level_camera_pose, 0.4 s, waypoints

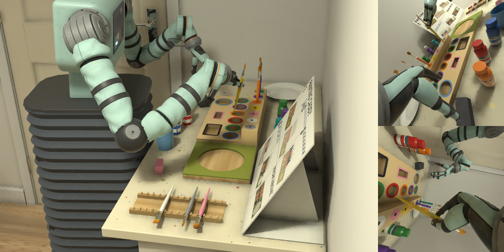R 141 584 1501, 74 56 37, -30 -21 93, 2, tips 14 28 104, 14 47 106, 5 37 56. L 27 660 1760, 0 100 0, -74 0 68, 80, tips 12 7 104, 18 -85 105, 3 -85 105. Base. Camera 780, -2 44 90, 100 3 0
R535646625574556537470479593002t500500500i500500500m500500500 L507665690500600500426500568080t500500500i500500500m500500500 B500500500

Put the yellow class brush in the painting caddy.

R550650646575548547447500585000t501506498i500494498 L507665690500600500426500568079
